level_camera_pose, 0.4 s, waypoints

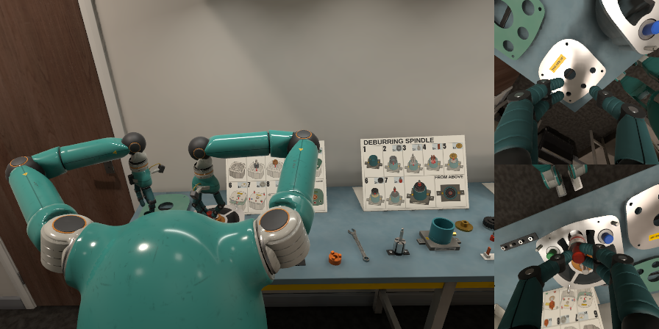R -159 627 873, 1 100 0, -95 1 32, 9, tips 0 -13 145, 12 12 146, -12 14 146. L -380 623 935, -1 100 2, 61 2 -80, 38, tips 0 28 146, 12 -27 146, -12 -27 147. Base. Camera 828, -3 46 89, 100 6 0
R460657468501600500405501532009t500500500i500500500m500500500 L405656484499600502561502420038t500500500i500500500m500500500 B500500500

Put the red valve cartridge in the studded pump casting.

R461658467498600502405498532000t500512495i500492497m500487495
